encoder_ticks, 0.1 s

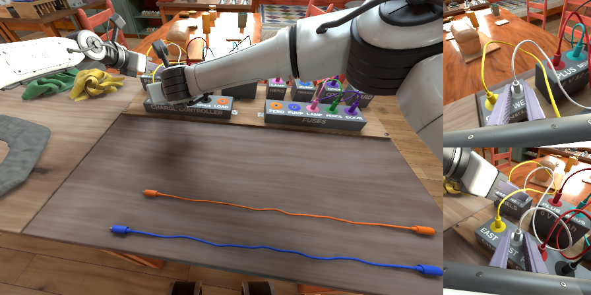R joints 108 -9 -119 72 -127 43 89, 653 162 69, 78 32 -54, 38 -92 0, 25. L joints 98 36 -108 58 -63 26 -17, 788 222 86, 74 -39 -55, -47 -88 0, 25. Torso joints 211. Base. Head 0 49. Camera 148 0 377, 66 0 -75, 0 -100 0
3275,1951,690,2873,600,2539,3065,25,3161,2455,819,2706,1331,2348,1853,25,211,0,0,2048,2049,2602

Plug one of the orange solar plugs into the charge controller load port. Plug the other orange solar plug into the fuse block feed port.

3287,1958,696,2888,607,2546,3064,25,3179,2462,801,2721,1338,2345,1860,25,212,0,0,2048,2049,2602
